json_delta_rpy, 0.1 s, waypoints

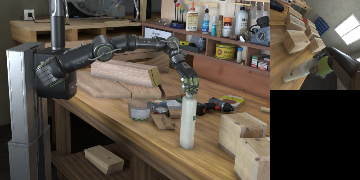R 659 -27 263, 1 -4 -100, 78 -63 3, 32, tips 15 29 113, 25 78 114, 7 76 115, -11 73 111, -28 74 99. Camera 701 -1643 731, -17 94 -29, 98 18 3

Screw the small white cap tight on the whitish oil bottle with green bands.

{"arm": {"position": {"x": 0.2, "y": 0.7, "z": -0.1}, "rotation": {"roll": 0.0, "pitch": 0.1, "yaw": -0.5}, "grip": 0.53, "thumb": {"thumb_x": 0.0, "thumb_y": -9.0, "thumb_z": 0.0}, "index": {"index_x": -1.0, "index_y": 7.0, "index_z": -1.0}, "middle": {"middle_x": 0.0, "middle_y": 4.8, "middle_z": -1.0}, "ring": {"ring_x": 0.0, "ring_y": 8.0, "ring_z": 0.0}, "little": {"little_x": 0.0, "little_y": 6.0, "little_z": -1.0}}}
